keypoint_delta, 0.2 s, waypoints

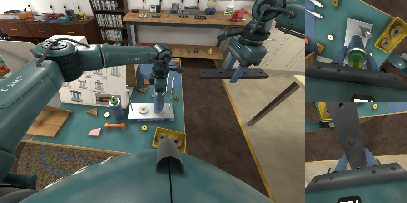R 293 274 372, 1 100 0, -1 0 100, 47. L 31 422 412, 0 100 0, 1 0 -100, 53. Base. Head 6 49. Camera 1378, 0 75 66, 100 0 0

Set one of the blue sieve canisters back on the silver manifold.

R500499500500501512500501488 L500501500500500482500500518 B500500500
